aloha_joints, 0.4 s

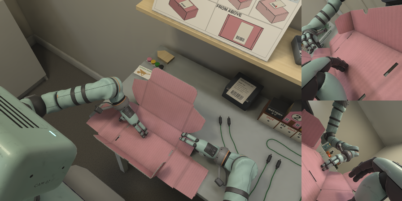R joints 30 32 -14 77 147 -93 -70, 477 -135 851, 10 73 -67, -15 68 72, 54, tips 13 6 105, 18 73 105, 3 73 105. L joints 36 35 -34 103 99 -91 -16, 419 85 806, -3 -2 -100, 0 100 -2, 81, tips 13 22 97, 18 -100 97, 4 -101 98. Torso joints 233. Base. Camera 118 -226 1653, 45 32 -83, 59 -81 0
[0.626, 0.608, -0.587, 1.801, 1.724, -1.582, -0.276, 1.00, 0.013, 0.022, 0.097, 0.018, -0.100, 0.097, 0.004, -0.101, 0.098, 0.519, 0.559, -0.241, 1.340, 2.559, -1.622, -1.217, 0.67, 0.013, 0.006, 0.105, 0.018, 0.073, 0.105, 0.003, 0.073, 0.105, 0.233, 0.000, 0.000, 0.000]

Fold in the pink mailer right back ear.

[0.633, 0.603, -0.603, 1.788, 1.714, -1.593, -0.270, 1.00, 0.012, 0.022, 0.097, 0.018, -0.101, 0.098, 0.005, -0.098, 0.101, 0.472, 0.630, -0.312, 1.654, 2.341, -1.391, -0.945, 0.67, 0.013, 0.006, 0.105, 0.018, 0.072, 0.105, 0.003, 0.073, 0.105, 0.233, 0.000, 0.000, 0.000]
